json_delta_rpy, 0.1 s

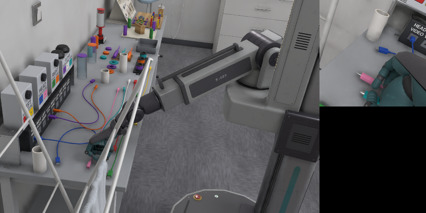R 528 409 17, -7 27 -96, 97 26 0, 0, tips 18 39 104, 19 57 104, 7 37 87, -9 31 79, -18 32 70. Base. Camera 61 1417 874, 22 -85 -48, -95 -30 10

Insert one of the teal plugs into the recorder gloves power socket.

{"arm": {"position": {"x": 3.6, "y": -11.1, "z": 2.2}, "rotation": {"roll": 3.4, "pitch": 0.8, "yaw": 0.9}}}
